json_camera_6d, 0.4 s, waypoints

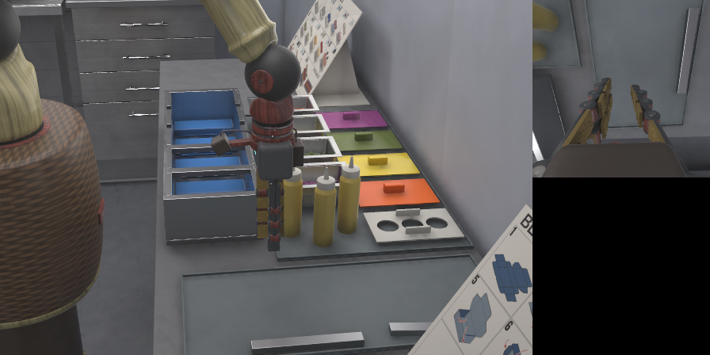R 10 91 1158, 0 88 48, 12 47 -87, 29. Base. Camera 749, 1 -88 -47
{"arm": {"position": [0.010, 0.091, 1.158], "rotation": [0.992, -0.060, 0.109, 0.124, 0.474, -0.872], "gripper": 0.029}, "base": [0.000, 0.000, 0.000]}

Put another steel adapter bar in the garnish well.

{"arm": {"position": [0.058, 0.203, 1.063], "rotation": [0.991, -0.061, 0.119, 0.133, 0.460, -0.878], "gripper": 0.029}, "base": [0.000, 0.000, 0.000]}
